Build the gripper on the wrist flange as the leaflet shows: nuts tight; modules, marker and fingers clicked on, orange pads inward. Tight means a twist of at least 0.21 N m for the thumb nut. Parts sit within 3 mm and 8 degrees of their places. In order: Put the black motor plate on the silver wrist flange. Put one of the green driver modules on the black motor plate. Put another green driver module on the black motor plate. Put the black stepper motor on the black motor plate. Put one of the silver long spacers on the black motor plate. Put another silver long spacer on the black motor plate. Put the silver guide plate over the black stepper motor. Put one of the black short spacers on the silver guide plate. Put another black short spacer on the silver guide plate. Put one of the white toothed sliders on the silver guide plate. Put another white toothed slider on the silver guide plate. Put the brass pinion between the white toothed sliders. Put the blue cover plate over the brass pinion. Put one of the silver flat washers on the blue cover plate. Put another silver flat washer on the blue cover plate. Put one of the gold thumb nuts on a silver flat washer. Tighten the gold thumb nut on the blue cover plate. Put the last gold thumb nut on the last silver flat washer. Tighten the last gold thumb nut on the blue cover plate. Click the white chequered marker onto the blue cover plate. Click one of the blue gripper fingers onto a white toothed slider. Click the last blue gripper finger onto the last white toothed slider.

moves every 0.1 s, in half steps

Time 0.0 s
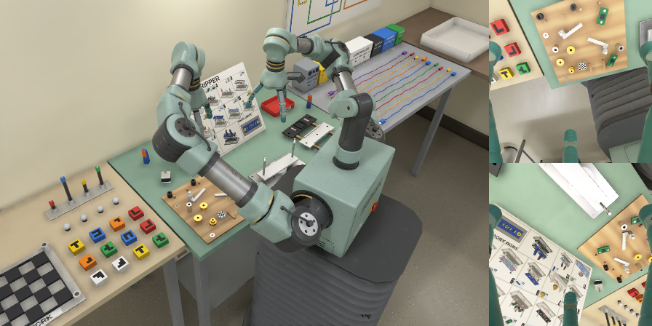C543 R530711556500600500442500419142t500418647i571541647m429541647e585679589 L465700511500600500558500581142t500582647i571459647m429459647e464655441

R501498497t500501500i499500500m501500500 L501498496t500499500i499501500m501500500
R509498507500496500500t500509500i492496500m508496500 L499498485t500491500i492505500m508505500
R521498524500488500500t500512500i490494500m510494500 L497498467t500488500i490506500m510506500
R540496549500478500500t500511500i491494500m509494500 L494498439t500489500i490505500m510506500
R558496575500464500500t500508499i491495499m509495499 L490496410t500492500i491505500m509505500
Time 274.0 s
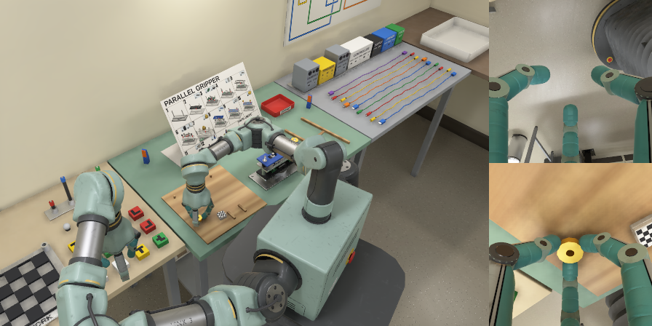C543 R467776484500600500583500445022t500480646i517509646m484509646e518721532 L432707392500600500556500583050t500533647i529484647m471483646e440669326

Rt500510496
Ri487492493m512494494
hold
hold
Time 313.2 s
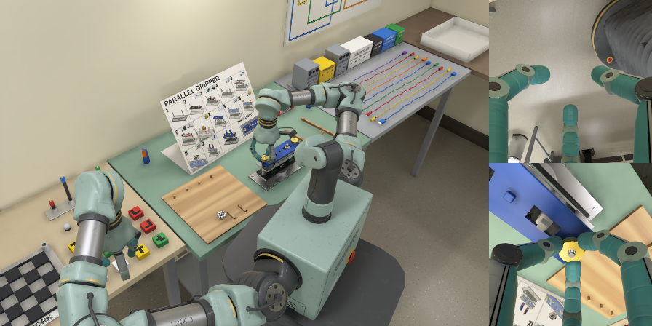C543 R525752535500600500441500420020t500483646i519506646m486512645e594696548 L432707393500600500556500583050t500533647i529484647m471483646e440669326

R505496496499530498500
R504498494499530498500
R504498494500530500500i467489479m524485482
R504498494500530500500
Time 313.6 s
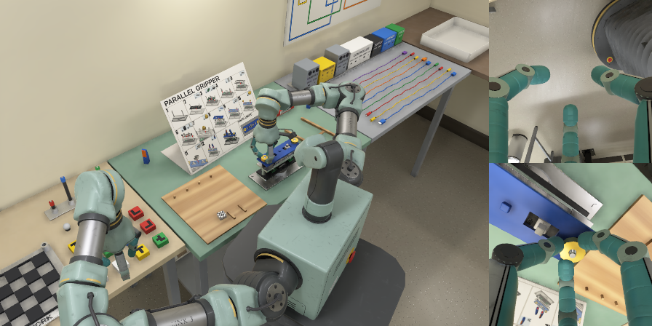C543 R525752536501600500429501429019t500484646i519507646m484504644e594697548 L432707393500600500556500583050t500533647i529484647m471483646e440669326

R501496497500494500500
Rt501523486i467490479m524486483
hold
hold
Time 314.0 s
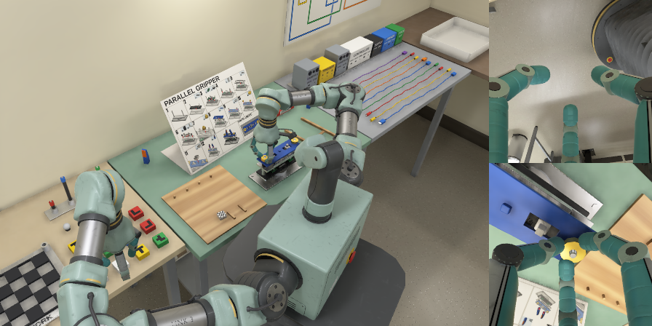C543 R525752536501600500430501428019t500484645i518508646m484504644e594697548 L432707393500600500556500583050t500533647i529484647m471483646e440669326

Rt501522487i467488479m526488483
Rt501515492i478491488m518492490
R501494496t500504498i494498498m504498498
R501492496t500499500i501500500m499500500
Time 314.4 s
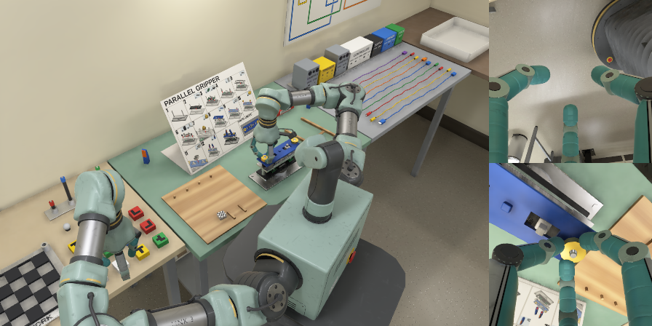C543 R525752536501600500431501428020t500484646i519508646m484505645e594697548 L432707393500600500556500583050t500533647i529484647m471483646e440669326

Rt500498500i501501500m498501500
Rt500497500i502502500m497501500
R501494497t500497500i502503500m497501500
Ri502502500
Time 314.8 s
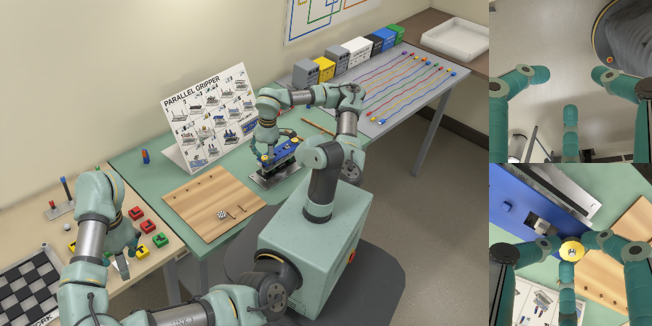C543 R525751535501600500431501428027t500480646i521510646m480506645e594697548 L432707392500600500556500583050t500533647i529484647m471483646e440669326

Ri501501500m499501500
Rt500497500i500501500m499503501
R502496499500496500500t500497500m499504501
R502494499500484500500t500497500i499501500m499505501
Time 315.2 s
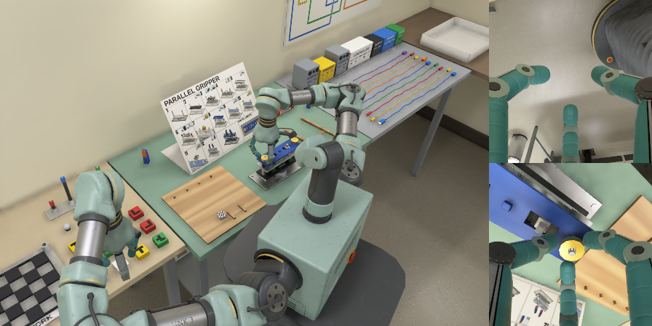C543 R525751536501600500432501427032t500476646i522511647m479509646e594696548 L432707392500600500556500583050t500533647i529484647m471483646e440669326

R501492497500462500500i500501500
R501494497500422500500i500501500
R501498497500400500500m500502500
R501500497500414500500
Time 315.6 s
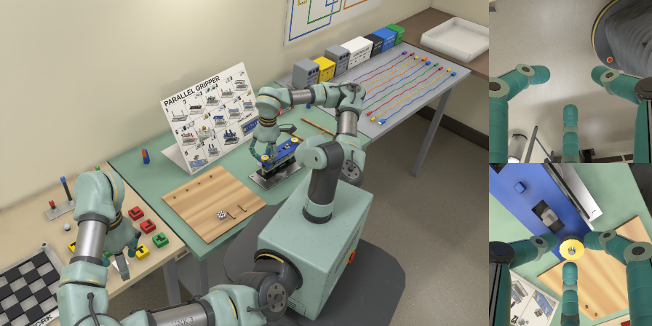C543 R525751535501600500462501408034t500475646i522512647m479512646e594696548 L432707392500600500556500583050t500533647i529484647m471483646e440669326

R502500499500446500500t500499500
hold
hold
hold
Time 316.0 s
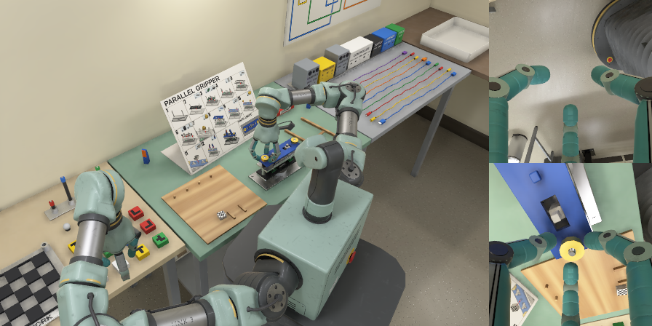C543 R525751536501600500477500403034t500475646i522512647m479513646e594696548 L432707392500600500556500583050t500533647i529484647m471483646e440669326

hold
R501500497t500504500i495498500m503498500
R501502497500502500500
R501504497
R501504497500504500500t500504501i495497500m503498501
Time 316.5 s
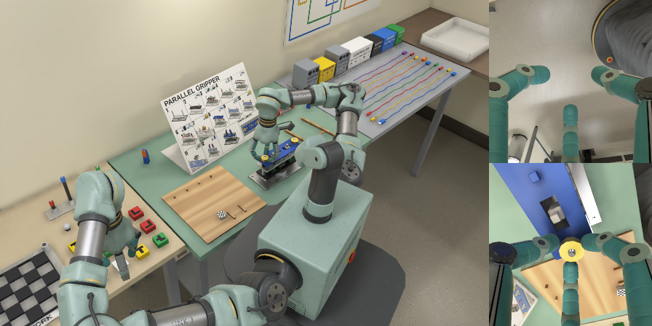C543 R525751535501600500477500403027t500478646i519511647m481511646e594696548 L432707392500600500556500583050t500533647i529484647m471483646e440669326

Rt500504501i500500499m503498501
R500500500501504502500t500504500i500500499m504498500
R500498500501506502500t500501499i498499499m501499499
R502498499500510500500t500509496i486492494m512493494
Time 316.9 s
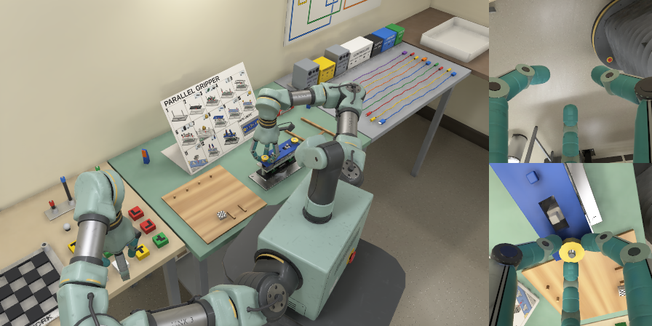C543 R525752536500600500475500403024t500481647i519510646m483511647e594696548 L432707392500600500556500583050t500533647i529484647m471483646e440669326

R502498499500522500500t500516492i477487488m519488488
R502498499500536500500t500518491i475487486m522486486
R500498500500548500500m522486486
R500496500500556500500t500518491i474489485m523485485e498494501
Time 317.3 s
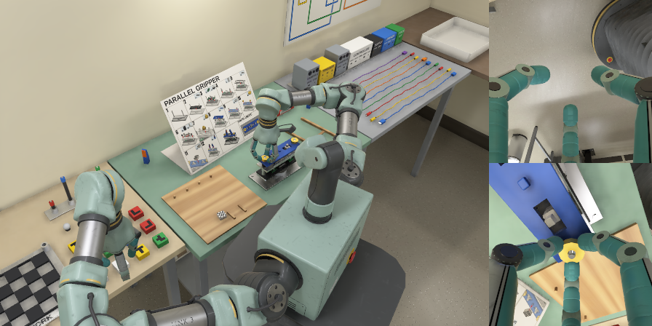C543 R525752535500600500461500408020t500483646i518507646m485511646e594697548 L432707392500600500556500583050t500533647i529484647m471483646e440669326

R500496500500560500500t500520489i471489482m524482482
R501496497500560500500t500522488i467489479m526479480
R501496497502562499500t500522487i464490478m525477479
R501496497500560500500i463492477m524475479
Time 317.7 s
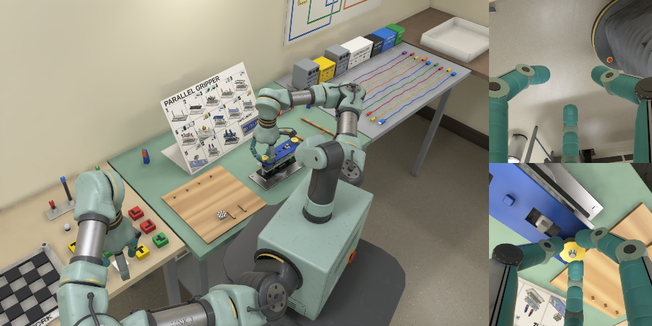C543 R525752536501600500436500423020t500484646i520503646m489514645e594696548 L432707393500600500556500583050t500533647i529484647m471483646e440669326

R501496497500550500500i462495478m522474480
R501496497500538500500i462497478m521472479
R501496497500500500500t501522487i461499478m520470479
Rt501522487i461500478m519469479
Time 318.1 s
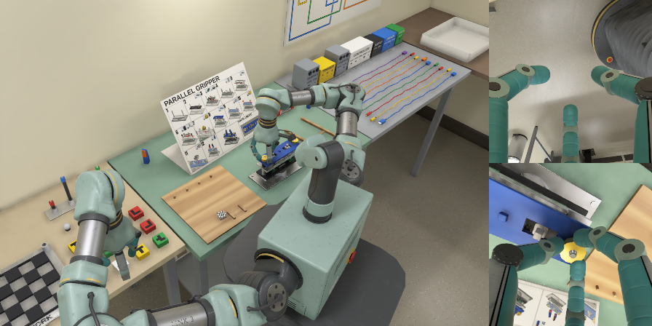C543 R525752536501600500421501438020t500484646i520501645m490516645e594697548 L432707393500600500556500583050t500533647i529484647m471483646e440669326

hold
Rt501522487i460501478m519468479
Rt501522487m519467478
Rt501521487i461500478m520469478
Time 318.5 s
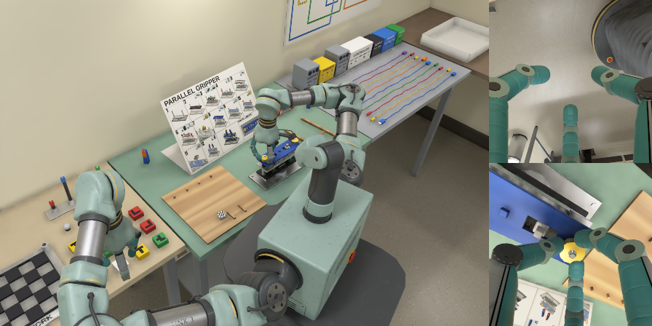C543 R525752536501600500426501433020t500484646i519502646m488515646e594697548 L432707392500600500556500583050t500533647i529484647m471483646e440669326

Rt501511495i480496491m510483492
R499492498t500499500i500499500m501500500
Rt500499500i501501500m499501500
Rt500498500i502502500m498501500
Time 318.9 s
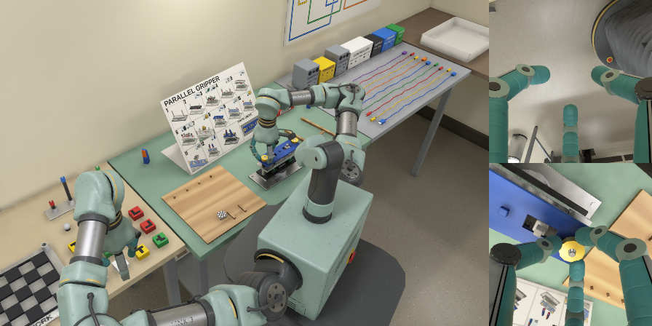C543 R525752536501600500426501433025t500481646i522502646m488516646e594697548 L432707392500600500556500583050t500533647i529484647m471483646e440669326

Rt500497499i502503499m496501499
Rt500495500i502505500m494500500
Rt500495500i502506500m493498500
Ri499507501m494497501
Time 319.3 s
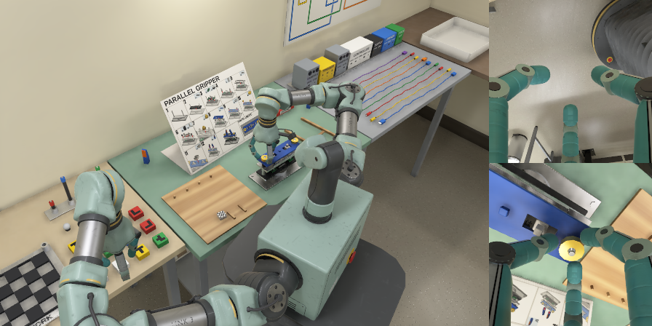C543 R525751535501600500425501433033t500476646i524507646m482515646e594697548 L432707392500600500556500583050t500533647i529484647m471483646e440669326

Ri498506501
R501486496500492500500t500496501i501505501m495500501
R495470491500478500500i502503500
R483456474500452500500i502502500
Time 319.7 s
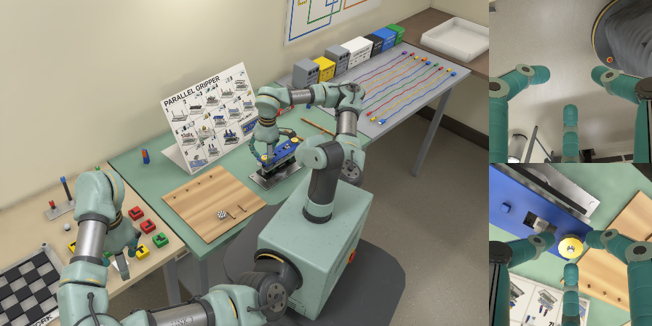C543 R525749535501600500429501430039t500472647i524513647m477514647e593696548 L432707392500600500556500583050t500533647i529484647m471483646e440669326

R466454457500424500500
R451464439500402500500m499500500
R442474429500390500500
R437484422498386501500e409466506
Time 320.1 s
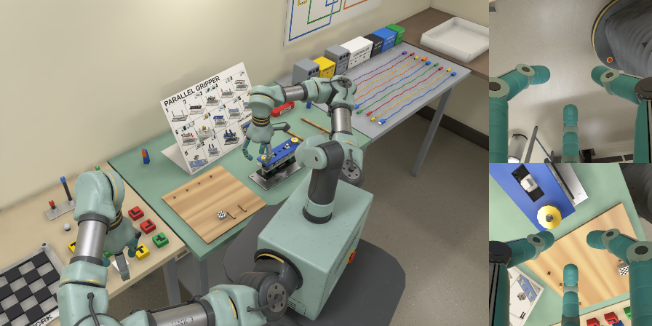C543 R518744527501600501469501405040t500472647i525514647m476514647e585692549 L432707392500600500556500583050t500533647i529484647m471483646e440669326

R436492420498384501500e406466503
R436496420498384501500e402466498
R436498420498384501500
R436500420498384501500
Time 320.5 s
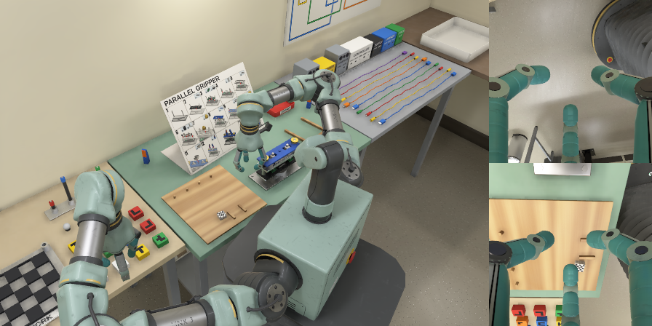C543 R508744515501600500528500404040t500472647i525514647m476514647e571686549 L432707392500600500556500583050t500533647i529484647m471483646e440669326

R436500420498382501500
R436506420498382501500
R437512422499382503500
R440524424499384503500
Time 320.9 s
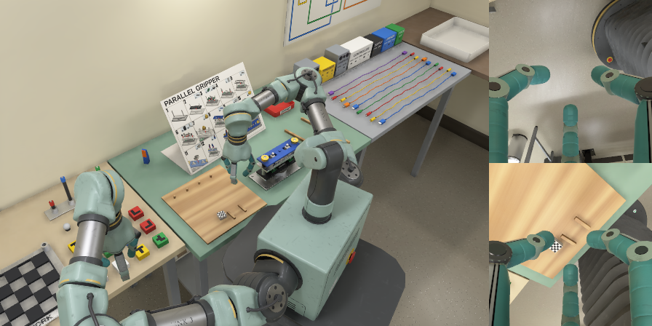C543 R498745503501600500578499438040t500472647i525514647m476514647e555683547 L432707392500600500556500583050t500533647i529484647m471483646e440669326

R443534427499384503500
R447546434498384501500
R452560440498384501500
R462570452498384501500e427520479
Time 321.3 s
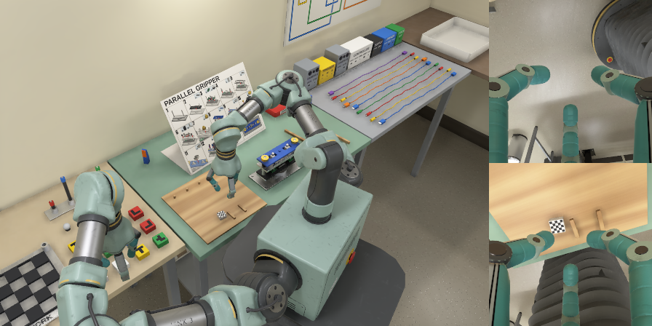C543 R490752493501600500600499493040t500472647i525514647m476514647e541684543 L432707392500600500556500583050t500533647i529484647m471483646e440669326

R472580461499388503500
R483576474499400503500
R490568484501420502500
R497550492501444502500
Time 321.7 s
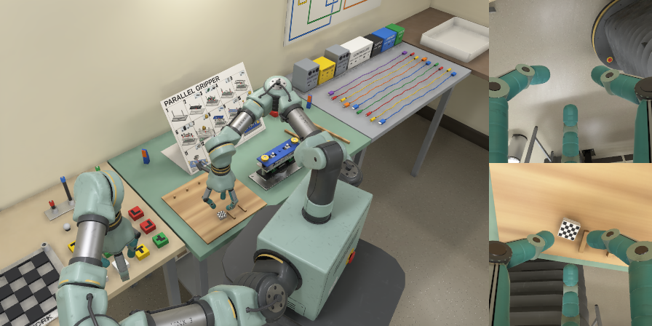C543 R487763489501600500591499542040t500472647i525514647m476514647e533688540 L432707392500600500556500583050t500533647i529484647m471483646e440669326

hold
hold
hold
hold
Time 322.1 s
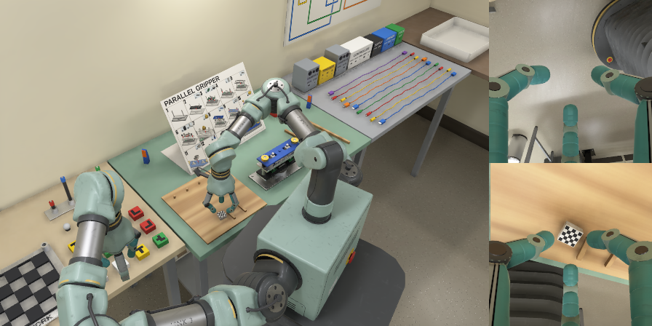C543 R487766489500600500586500550040t500472647i525514647m476514647e531689540 L432707392500600500556500583050t500533647i529484647m471483646e440669326

hold
hold
hold
R503498501
R503498503
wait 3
R502500499
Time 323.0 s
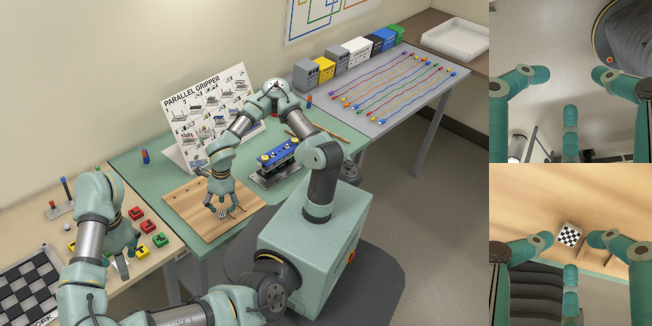C543 R487766489500600500586500550040t500472647i525514647m476514647e532690540 L432707392500600500556500583050t500533647i529484647m471483646e440669326

R503512497
R503526497500498500500
R505540496
R503548497
